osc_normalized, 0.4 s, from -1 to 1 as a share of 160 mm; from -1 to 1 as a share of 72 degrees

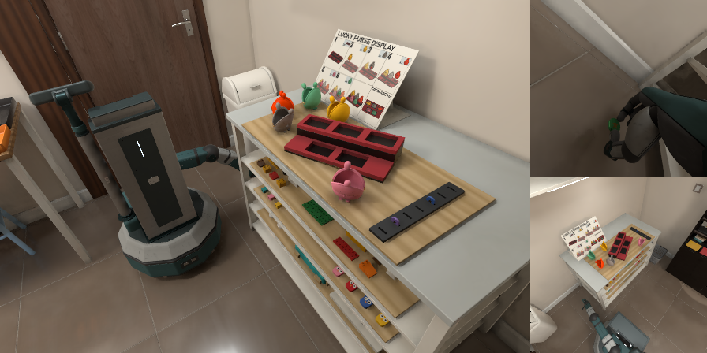R -79 -696 61, 0 0 -100, -22 -98 0, 11, tips 17 26 106, 18 61 108, 6 44 67. Base. Camera -1354 72 1440, 68 -37 -63, -54 -84 -9

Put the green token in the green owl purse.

[0.065, 0.227, 0.498, 0.000, 0.000, 0.000, 0.85, 0.002, 0.007, -0.002, 0.000, 0.000, 0.000, 0.000, 0.000, -0.008, 0.000, 0.000, 0.000]
